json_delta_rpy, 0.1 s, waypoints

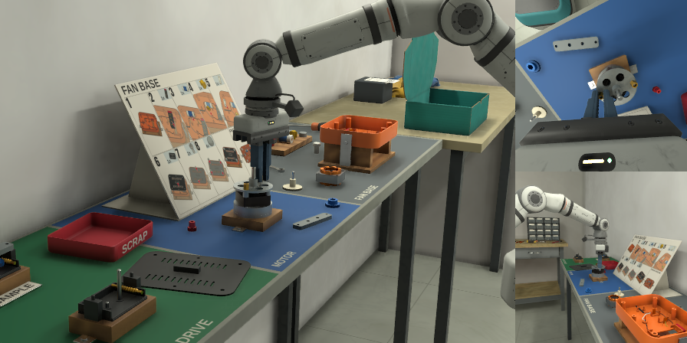R 570 418 88, 0 -1 -100, 1 100 -1, 8. Camera -414 1533 498, 64 -72 -26, -74 -67 2

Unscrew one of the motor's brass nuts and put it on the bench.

{"arm": {"position": {"x": 0.8, "y": 0.4, "z": -0.6}, "rotation": {"roll": 0.1, "pitch": 0.0, "yaw": 52.8}, "grip": 0.00}}
